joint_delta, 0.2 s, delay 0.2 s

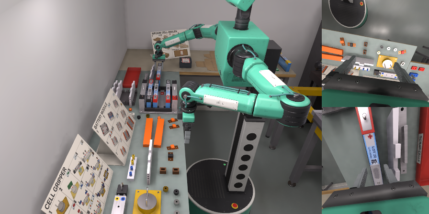R joints 47 70 -69 61 -94 67 -99, 518 -699 115, -2 -1 -100, 100 -2 -2, 49. L joints 87 102 -90 127 89 -87 26, 354 504 352, 0 0 -100, 0 100 0, 110. Torso joints 867. Base. Camera 449 1378 1056, 2 -84 -55, -100 -3 1

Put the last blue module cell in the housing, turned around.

R482472497461502473485500 B500500500
